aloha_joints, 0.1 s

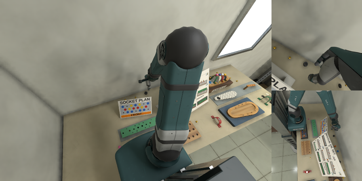R joints 21 17 130 6 -7, 473 -150 977, -17 -1 -99, 95 -27 -16, 20, tips 15 22 124, 15 71 126, 6 43 74. Torso joints 676. Base. Head -23 52. Camera 9 144 1621, 57 -24 -79, -38 -92 0
[0.374, 0.288, 2.265, 0.097, -0.118, 0.20, 0.015, 0.022, 0.124, 0.015, 0.071, 0.126, 0.006, 0.043, 0.074, 0.676, 0.000, 0.000, 0.000, -0.395, 0.907]

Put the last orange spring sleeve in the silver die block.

[0.471, 0.399, 2.175, 0.076, -0.127, 0.21, 0.015, 0.022, 0.124, 0.015, 0.072, 0.125, 0.006, 0.043, 0.074, 0.676, 0.000, 0.000, 0.000, -0.393, 0.908]
